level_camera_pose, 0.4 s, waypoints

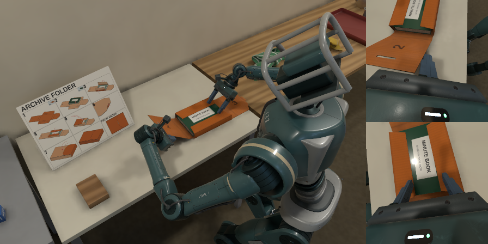R 125 1057 1171, -55 77 -33, -53 -1 85, 74. L -74 1028 934, 46 71 53, 54 25 -81, 0. Base. Camera 1098, -2 70 71, 100 3 0
R531764543445577467447499585074 L482757483546571553554525419000 B500500500

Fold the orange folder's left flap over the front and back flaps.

R532769542449579466444500583075 L490747491546570554499561421000
